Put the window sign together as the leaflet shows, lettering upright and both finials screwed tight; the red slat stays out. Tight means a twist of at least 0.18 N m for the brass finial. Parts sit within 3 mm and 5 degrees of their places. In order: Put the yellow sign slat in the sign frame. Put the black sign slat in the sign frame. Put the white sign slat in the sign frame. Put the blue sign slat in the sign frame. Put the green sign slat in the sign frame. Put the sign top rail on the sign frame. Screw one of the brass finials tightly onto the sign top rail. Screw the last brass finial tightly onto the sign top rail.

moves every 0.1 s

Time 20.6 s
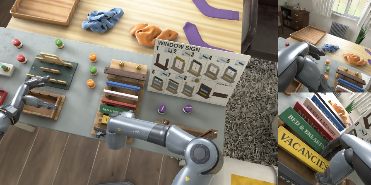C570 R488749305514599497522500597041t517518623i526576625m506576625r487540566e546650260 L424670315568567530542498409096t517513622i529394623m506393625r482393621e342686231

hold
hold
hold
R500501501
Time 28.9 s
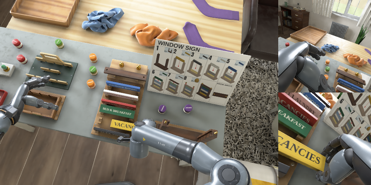C570 R509752298505600499537500593034t516520623i526575625m506567624r487542557e562649245 L424670315568567530542498409096t517513622i529394623m506393625r482393621e342686231

Rt500498500i500503500m500503500
Rt500495500i500505500m500507500r500500501
Rt500494500i500505500m500510500r500499505
Rt500496500i500502500
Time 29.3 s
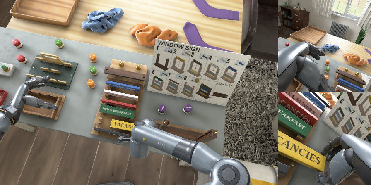C570 R509752298505600499537500593044t516516623i526579625m506574624r487542558e562649245 L424670315568567530542498409096t517513622i529394623m506393625r482393621e342686231

Rm500506501r500499505
R499500500r500499505
R496500501500498500500
R492500502500497500500r500499503
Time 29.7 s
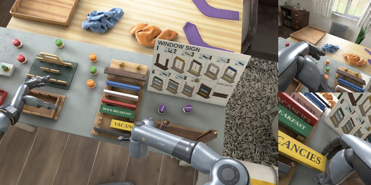C570 R509752298505600499536500593049t516514623i527579625m506579625r487540565e562650245 L424670315568567530542498409096t517513622i529394623m506393625r482393621e342686231

R486500503501495501500
R481500504501493501500r500500501
R478499504500492501500
R479499504500493501500
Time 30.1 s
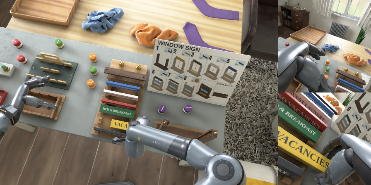C570 R501752299504600500527499596049t516514623i527579625m506580625r487540566e559650249 L424670315568567530542498409096t517513622i529394623m506393625r482393621e342686231

R483500503500494501500
R489500502500496500500
R495500501
hold
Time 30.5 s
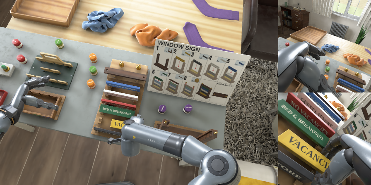C570 R496752300503600500521500598049t516514623i526579625m506580625r487540567e557651251 L424670315568567530542498409096t517513622i529394623m506393625r482393621e342686231

hold
Rt501503500i500497500m500497500
Rt501509500i499492500m500491500
Rt500512500i499488500m500487500
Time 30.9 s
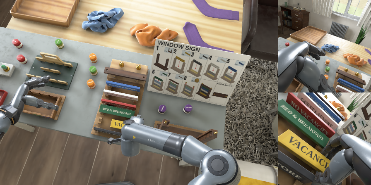C570 R496752300503600500521499598039t517519623i526575625m506574625r487540567e557651251 L424670315568567530542498409096t517513622i529394623m506393625r482393621e342686231

R500499500t500508500i499492500m500492500
Rt500504499i500498499m500499498r500500499
Rt501514497i500496498m500497497r500500497
Rt502522495i499493498m500493497
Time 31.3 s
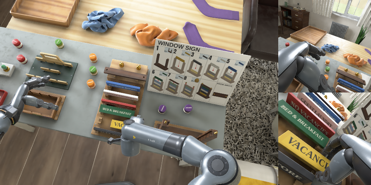C570 R496752300503600500521500598036t516521623i526573624m506573624r487540565e557651251 L424670315568567530542498409096t517513622i529394623m506393625r482393621e342686231

Rt502520495i499492498r500500497
Rt502520495i499489498m500489497r500500497
R500495500i499488498r500500497
R500490500r500500497
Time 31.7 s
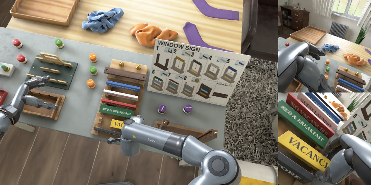C570 R496750300503600500521500598034t517522623i526573625m506573624r487540561e557650251 L424670315568567530542498409096t517513622i529394623m506393625r482393621e342686231

R500484500r500500497
R500480500
R500473500r500501497e504484490
R500467500
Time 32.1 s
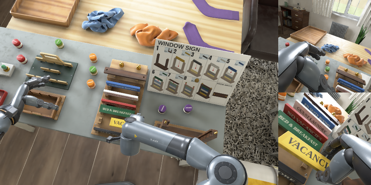C570 R496740301503600500521499598034t516521623i526572625m506572624r487541558e559646248 L424670315568567530542498409096t517513622i529394623m506393625r482393621e342686231

R499464500
R500465500t503520495r500501499
R501474500500500500500
R500484500
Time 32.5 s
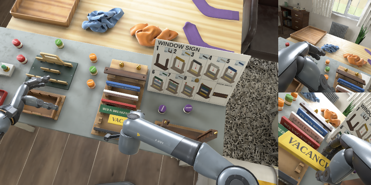C570 R496728300503600500521499598034t517521623i526572625m506572624r487542557e562640242 L424670315568567530542498409096t517513622i529394623m506393625r482393621e342686231

R499493500
hold
R500500500
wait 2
R500496500e500496499 L500496500e500497500
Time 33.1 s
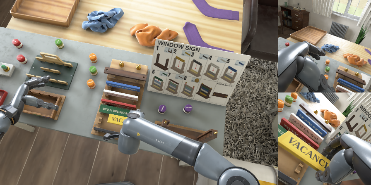C570 R496727300503600500521499598034t517521623i526572625m506572624r487542557e562640241 L424670315568567530542498409096t517513622i529394623m506393625r482393621e342686231

R500490500e500490499 L500491500e500491500
R500484500e501484499 L500484500e500484500
R500479499e501480499 L500479499e500480500
R500474499e502478497 L500474499e501477502
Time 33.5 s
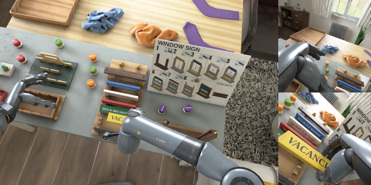C570 R496720300503600500521499598034t517521623i526572625m506572624r487542557e562634241 L424664315568567530542498409096t517513622i529394623m506393625r482393621e342680232

R500477500e501479498 L500477499e500479501
R500480500e501481499 L500480500e500481500
R500481500e501481500 L500481500e500481500
R500479500e500480500 L500479500e500480500
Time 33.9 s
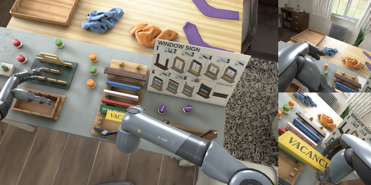C570 R496712300503600500521499598034t517521623i526572625m506572624r487542557e562625240 L424655315568567530542498409096t517513622i529394623m506393625r482393621e342671232

R500481500e500480500 L500481500e500480499
R500480500e500480500 L500480500e500480500
R500480500e500480500 L500480500e500480500
R500480500e500480500 L500480499e500480500
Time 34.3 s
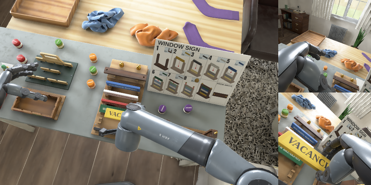C570 R496703300503600500521499598034t517521623i526572625m506572624r487542557e562617240 L424647315568567530542498409096t517513622i529394623m506393625r482393621e342662232

R500481500e500480500 L500481499e500481499
R500481499e500480500 L500481500e500481499
R500479499e500479500 L500480500e500480500
R500479500e500479500 L500480500e500480500
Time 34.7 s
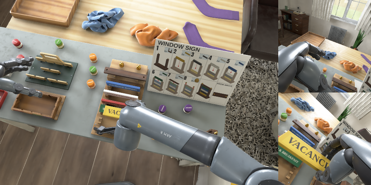C570 R496694300503600500521499598034t517521623i526572625m506572624r487542557e562608240 L424637315568567530542498409096t517513622i529394623m506393625r482393621e342654232

R500483500e499481501 L500483500e500481499
R500490500e499485503 L500489500e499486498
R500496500
hold
